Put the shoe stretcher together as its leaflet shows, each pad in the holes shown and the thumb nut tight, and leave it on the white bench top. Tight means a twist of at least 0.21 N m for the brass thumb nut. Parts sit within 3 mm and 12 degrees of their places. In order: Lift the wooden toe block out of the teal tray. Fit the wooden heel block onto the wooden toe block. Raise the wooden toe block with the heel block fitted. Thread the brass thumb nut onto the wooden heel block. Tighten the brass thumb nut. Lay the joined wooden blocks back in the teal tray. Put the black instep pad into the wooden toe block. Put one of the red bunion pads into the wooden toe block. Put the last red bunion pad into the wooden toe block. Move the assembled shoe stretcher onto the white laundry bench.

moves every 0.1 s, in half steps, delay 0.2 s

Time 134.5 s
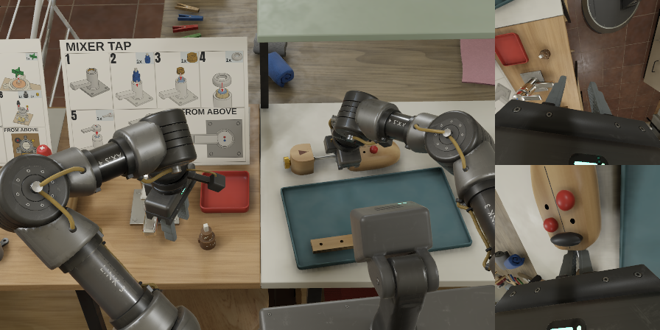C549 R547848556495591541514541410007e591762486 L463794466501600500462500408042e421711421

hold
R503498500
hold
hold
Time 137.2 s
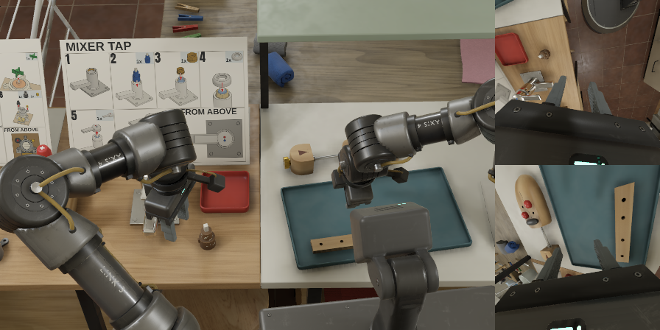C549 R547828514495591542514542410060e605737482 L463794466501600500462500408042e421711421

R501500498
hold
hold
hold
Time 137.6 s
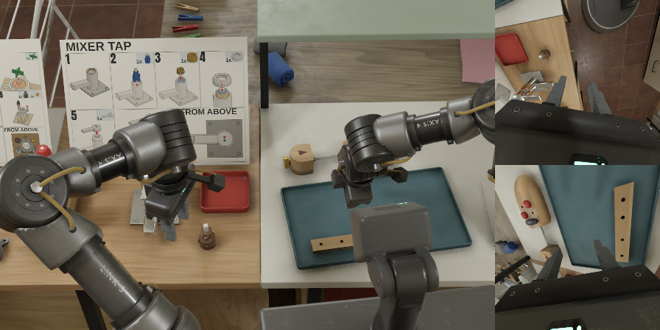C549 R547828514496591541514541410060e605737482 L463794466501600500462500408042e421711421

hold
hold
hold
hold
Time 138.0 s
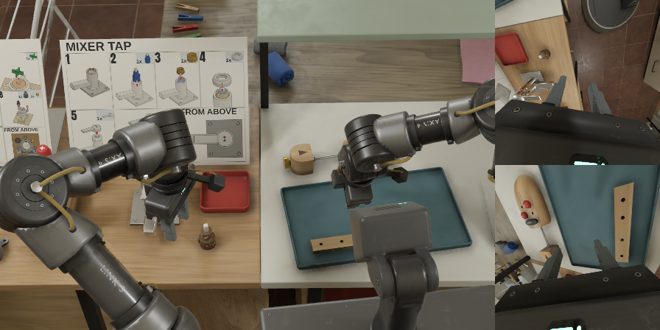C549 R547828514496591541514541410060e605737482 L463794466501600500462500408042e421711421

hold
hold
hold
hold
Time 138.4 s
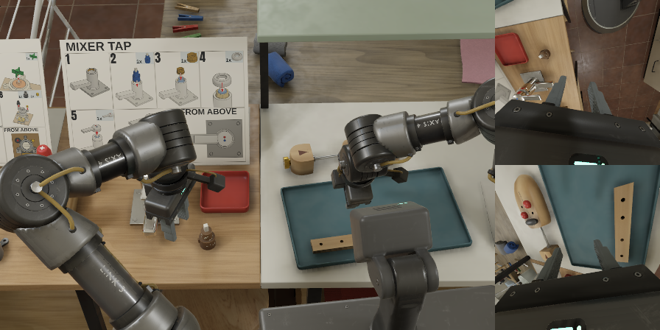C549 R547828514496591541514541410060e605737482 L463794466501600500462500408042e421711421

done
